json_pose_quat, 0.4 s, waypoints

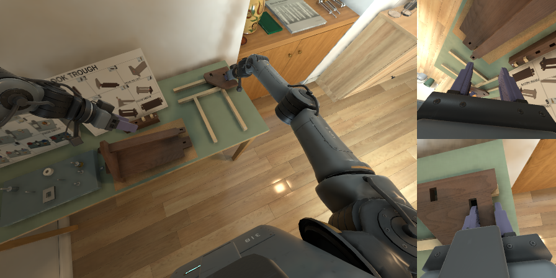R 782 -405 29, 61 0 -80, 0 -100 0, 33. L 541 158 243, -1 -41 -91, 84 50 -23, 50. Base. Camera 211 -22 703, 33 -14 -93, -39 -92 0
{"right": {"position": [0.782, -0.405, 0.029], "rotation": [0.002, -0.947, -0.001, -0.320], "gripper": 0.033}, "left": {"position": [0.541, 0.158, 0.243], "rotation": [0.098, 0.466, 0.859, -0.188], "gripper": 0.050}, "base": [0.000, 0.000, 0.000]}

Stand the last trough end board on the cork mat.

{"right": {"rotation": [0.000, -0.948, -0.002, -0.319], "gripper": 0.000}, "left": {"position": [0.541, 0.157, 0.243]}}
